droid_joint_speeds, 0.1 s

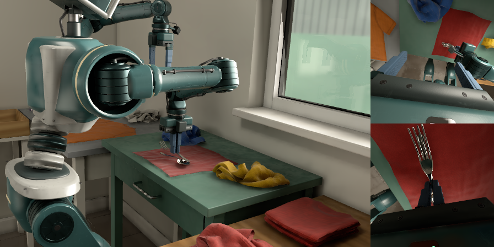R joints 93 10 -109 97 -88 72 -3, 396 21 863, 0 0 -100, 100 -2 0, 6. L joints 130 42 -105 99 120 -98 55, 423 190 1148, 0 0 -100, 0 -100 0, 110. Torso joints 377. Base. Camera -340 -1106 1291, 55 80 -24, 83 -56 4

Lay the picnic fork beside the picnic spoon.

[-0.03, -0.01, -0.02, -0.01, -0.03, -0.03, 0.01, 0.96, 0.00, 0.00, 0.00, 0.01, 0.00, 0.00, 0.00, 0.00, 0.000, 0.000, 0.000, 0.00]
